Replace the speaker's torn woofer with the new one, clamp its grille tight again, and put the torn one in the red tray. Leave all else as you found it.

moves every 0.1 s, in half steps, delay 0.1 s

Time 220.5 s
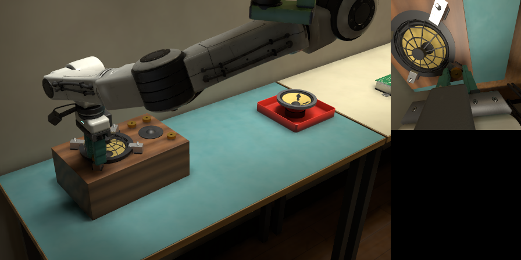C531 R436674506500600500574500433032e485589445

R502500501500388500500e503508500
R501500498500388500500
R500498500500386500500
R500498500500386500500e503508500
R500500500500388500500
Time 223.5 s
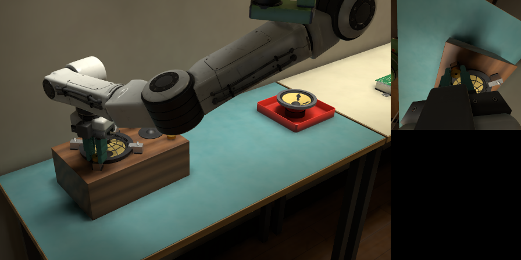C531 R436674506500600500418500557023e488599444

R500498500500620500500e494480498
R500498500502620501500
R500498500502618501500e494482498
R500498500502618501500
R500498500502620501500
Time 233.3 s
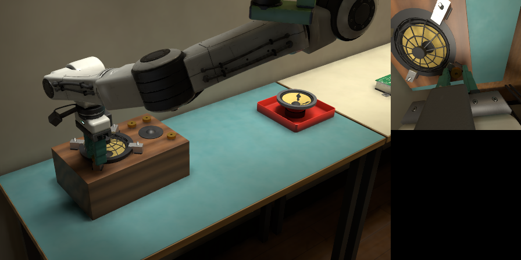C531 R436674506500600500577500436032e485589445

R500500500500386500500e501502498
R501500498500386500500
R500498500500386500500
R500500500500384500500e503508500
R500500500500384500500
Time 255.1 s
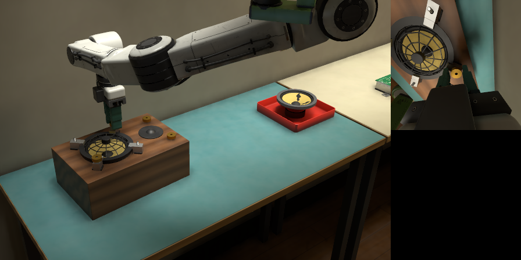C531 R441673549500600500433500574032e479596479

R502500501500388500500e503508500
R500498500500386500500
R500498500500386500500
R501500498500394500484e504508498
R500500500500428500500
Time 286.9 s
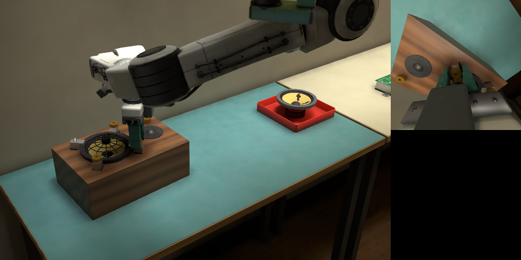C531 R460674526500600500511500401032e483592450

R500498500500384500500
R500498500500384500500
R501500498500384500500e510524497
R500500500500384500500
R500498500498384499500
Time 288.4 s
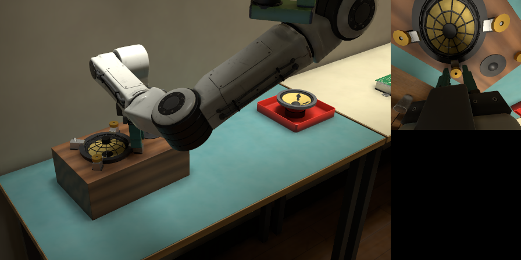C531 R460673526500600500484500599032e494615450

R500500500500384500500
R500500500500392500484
R501500498500428500500
R500498500500468500500e503506502
R500498500
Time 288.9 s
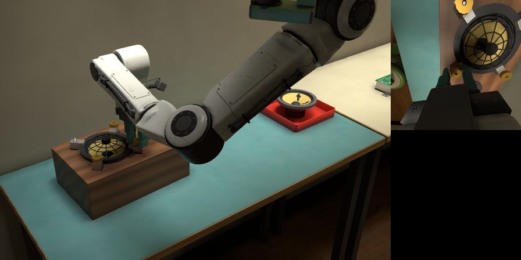C531 R460673525500600501415500553032e499622452

R502500501499506502500
R502500501500546500500
R502500501500590500500e480468490
R502500501500610500500
R502500501500614500500
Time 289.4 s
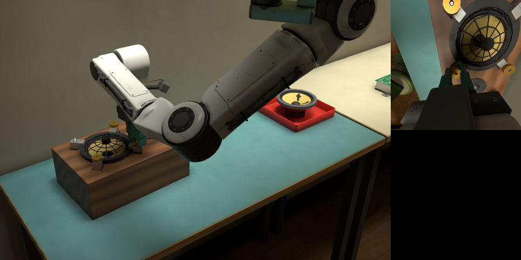C531 R460673525500600500444500583023e495616450

R502500501500614500490e479462492
R502500501500614500500
R503500500500614500500
R503500500500614500500e484466495
R503500500500614500500
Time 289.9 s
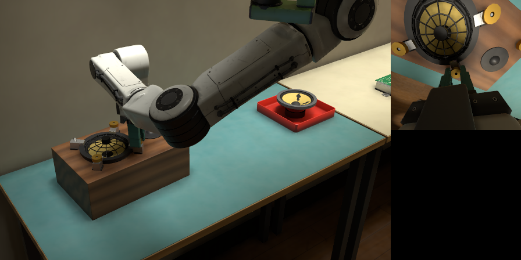C531 R460673526500600500543500590023e490607449

R502500501500614500500
R502500501500614500500e486468499
R502500501500614500500
R501500498500614500500
R501500498502614501500e488472499
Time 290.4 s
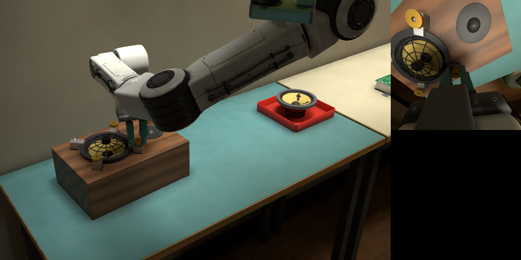C531 R460673526500600500600500508023e487599449

R500500500500614500500
R500500500500614500500
R500500500500614500500e490476503
R500500500500614500500
R500500500502612501500
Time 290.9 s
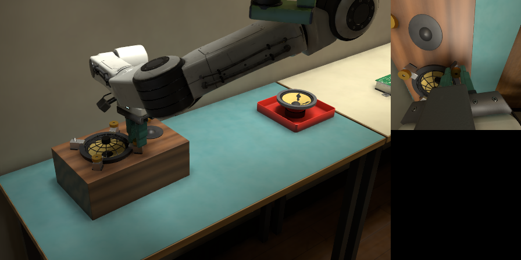C531 R460674526500600500557500418023e484593450

R500500500500612500500e492478504
R500500500500614500500
R500500500502614501500e493478502
R500500500500614500500
R500500500500608500510
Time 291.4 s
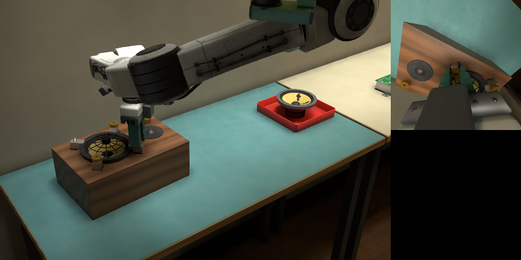C531 R460674525500600500458500409023e482587451

R500500500502572501509
R500500500500532500500
hold
R502498501500502500500
R500498500
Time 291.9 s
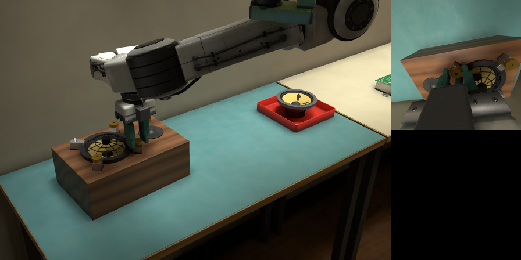C531 R460674526500600500423500437032e482586451

hold
hold
hold
R500500500500452500500e501502498
R500500500500406500500
R500500500500386500500e505514496
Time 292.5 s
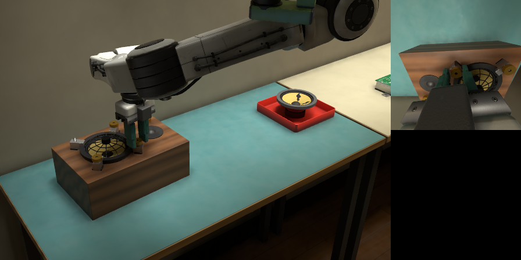C531 R460674526500600500448500415032e482587451

R503500500500386500500
R500498500500386500500
R502500501500384500500e506516495
R500500500500384500500
R500500500500384500500
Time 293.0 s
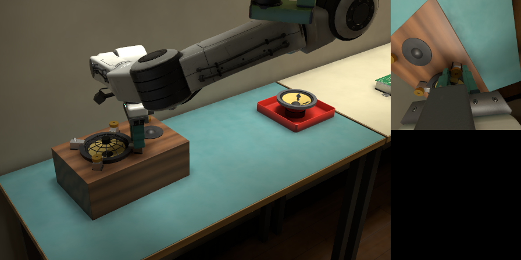C531 R460674526500600500549500413032e484592449

R500500500500384500500
R500498500500386500500e508522499
R502498501500386500500
R501500498498386499500e508522499
R502500501500384500500
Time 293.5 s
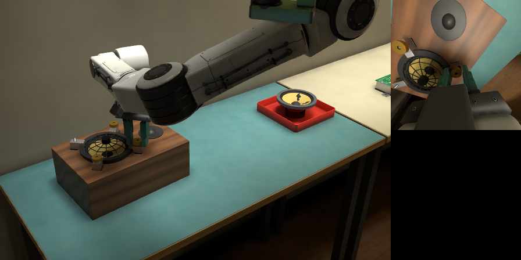C531 R460674526500600500600500499032e486599449

R500500500500384500500
R500500500500386500500e513528499
R500500500500386500500
R500498500500384500500
R502498501500384500500e515530503
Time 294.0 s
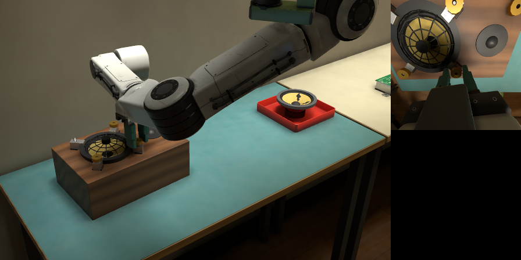C531 R460674526500600500549500587032e490608449

R500500500500386500500
R500500500500386500500
R501500498500384500500e520534507
R500500500500384500500
R500500500500386500500e520534510
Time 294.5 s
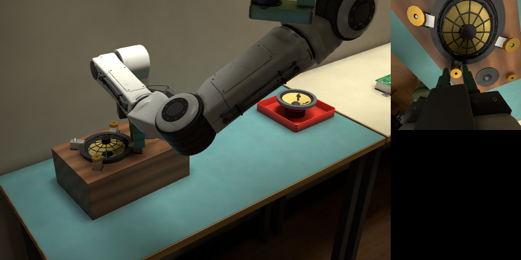C531 R460674526500600500448500586032e495616450

R502500501500386500500
R500498500500384500500e522536514
R502500501500392500484
R500500500500428500500
R502500501500468500500
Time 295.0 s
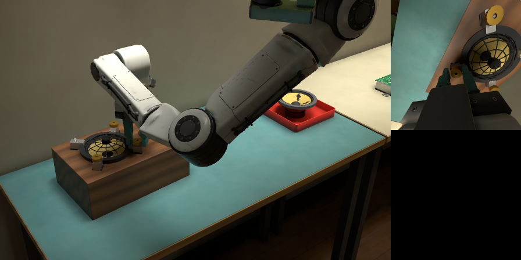C531 R460674526500600500400500509030e501626454

hold
R502500501500506500500
R500500500500548500500e487480491
R500500500500590500500
R500500500500612500490e476462482
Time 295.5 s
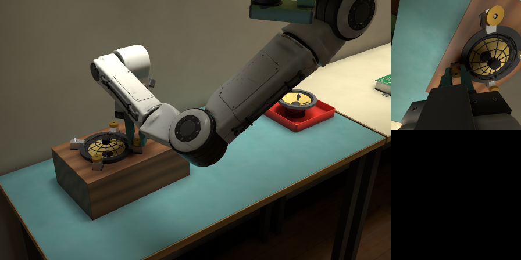C531 R460674526500600500407500538023e499622453

R500500500500614500500
R502500501500614500500e476460485
R502500501500616500500
R502500501500616500500
R502500501500614500500e481464491
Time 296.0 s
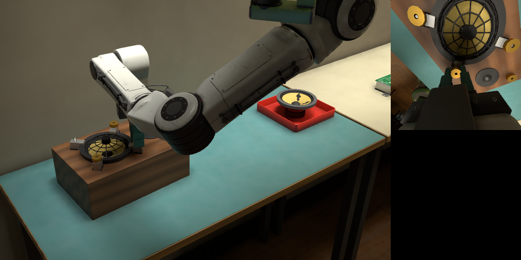C531 R460674526500600500487500599023e493613450

R502500501500614500500
R502500501500616500500e482462494
R502500501500616500500
R500500500500616500500
R500500500500616500500e487470498
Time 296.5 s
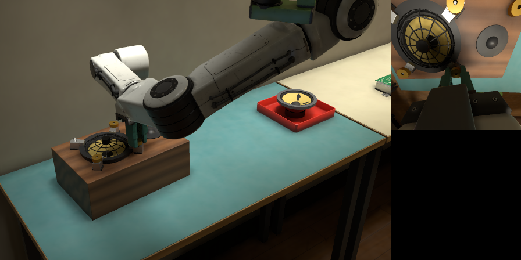C531 R460674526500600500580500560023e488603449

R500500500500616500500
R502500501500614500500
R502500501500614500500e489472502
R502500501500616500500
R500500500500616500500
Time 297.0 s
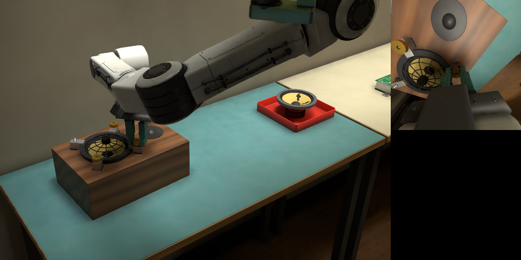C531 R460674526500600500591500459023e485596449

R500500500500616500500e490476503
R500500500500616500500
R500500500500614500500e492476501
R500500500500614500500
R500500500500616500500
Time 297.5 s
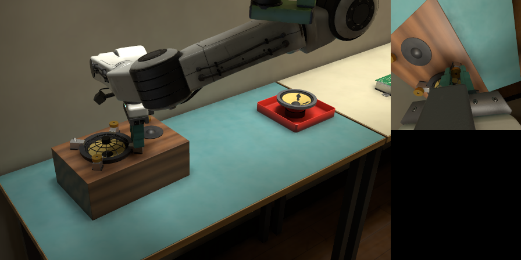C531 R460674526500600500509500400023e483590450

R500500500500616500500e492480507
R502500501500616500500
R502500501500608500510
R500500500500572500509
R500500500500532500500
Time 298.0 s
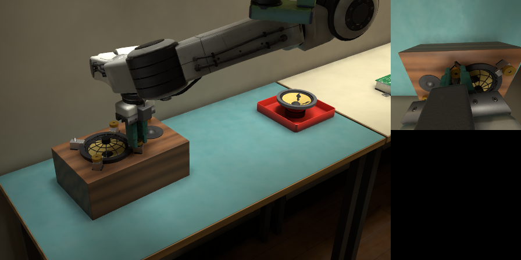C531 R460674525500600500425500434023e482586451

hold
R500498500500502500500
hold
hold
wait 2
R500500500500452500500e500500500
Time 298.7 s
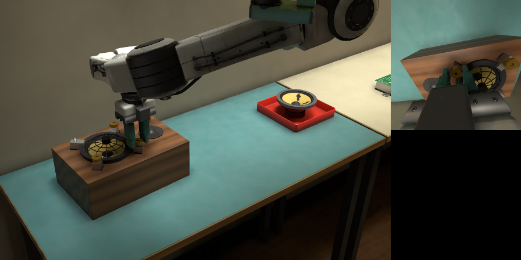C531 R460674526500600500423500437032e482586451

R500500500500406500500
R500500500500388500500
R503500500500386500500e506516495
R500500500500384500500
R500500500500384500500
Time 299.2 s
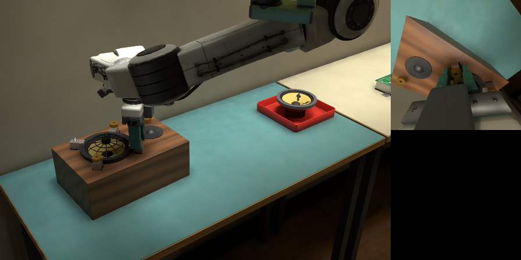C531 R460674526500600500508500400032e483590450

R500500500500386500500e506516495
R500498500500386500500
R501498498500384500500
R502500501500384500500e510524497
R502500501500386500500
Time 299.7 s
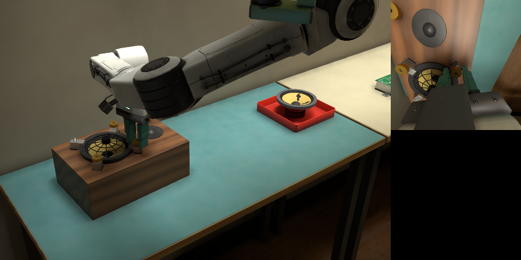C531 R460674525500600500591500458032e485596449

R500500500500386500500
R501500498501386498500e510526500
R500498500498386499500
R500498500498384499500
R502500501500384500500e514530501
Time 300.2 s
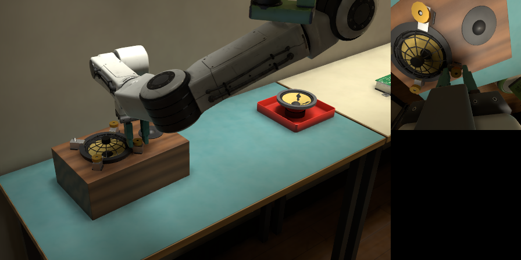C531 R460674526500600500581500558032e488603449

R500500500500386500500
R500500500500386500500
R500500500500386500500e516532502
R500500500500386500500
R500500500500384500500
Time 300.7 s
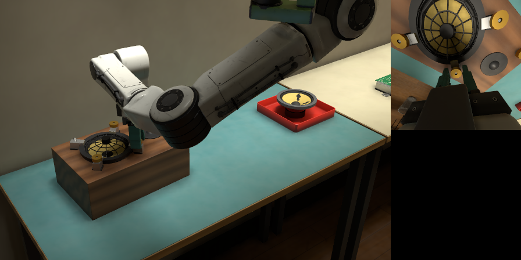C531 R460674526500600500490500599032e493612449

R502500501500384500500e520534507
R500498500500386500500
R500498500500386500500
R501500498500386500500e522536514
R500500500500392500484
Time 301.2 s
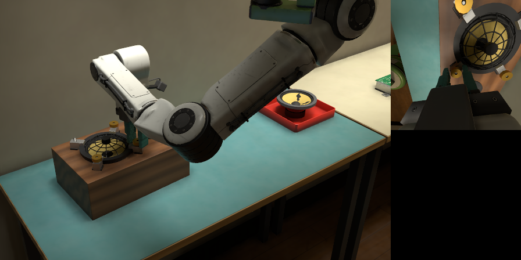C531 R460674526500600501408500540032e499622452

R500500500500428500500
R502500501500468500500
hold
R502498501500506500500
R502498501500546500500e486480492
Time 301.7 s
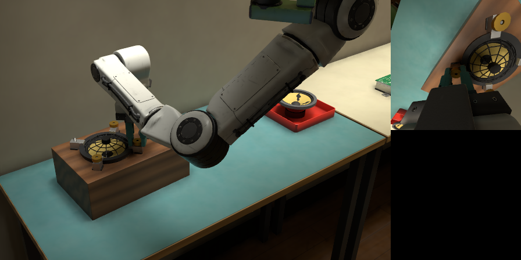C531 R460674526500600501400500509023e501625454

R500498500500590500500
R500498500499612502490e473460486
R500498500499614502500
R502498501500614500500e475460490
R502498501500616500500
